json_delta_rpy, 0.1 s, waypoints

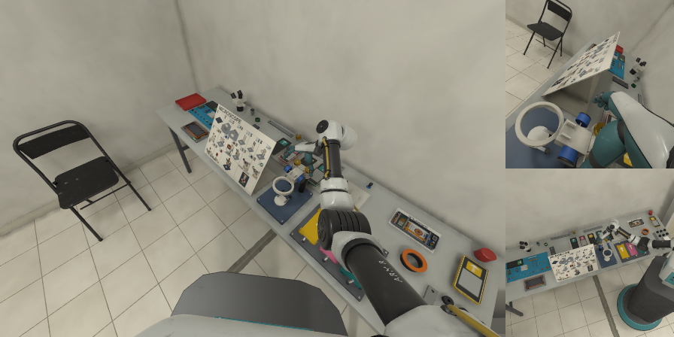R 604 -128 199, -13 12 -98, 67 74 0, 96, tips 15 -22 118, 21 115 119, 4 116 120, -12 116 116, -28 113 96. Base. Camera 71 5 783, 65 7 -76, 10 -99 0

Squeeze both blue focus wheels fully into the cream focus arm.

{"arm": {"position": {"x": -3.7, "y": 2.5, "z": -9.7}, "thumb": {"thumb_x": -0.3, "thumb_y": -0.4, "thumb_z": -0.7}, "index": {"index_x": 0.0, "index_y": 0.2, "index_z": -0.1}, "middle": {"middle_x": 0.0, "middle_y": 0.1, "middle_z": 0.7}, "ring": {"ring_x": -0.2, "ring_y": 0.6, "ring_z": 0.3}, "little": {"little_x": 0.3, "little_y": 0.0, "little_z": 0.0}}, "base": {"forward": 0.1, "left": 0.1, "turn_left": 0.0}}
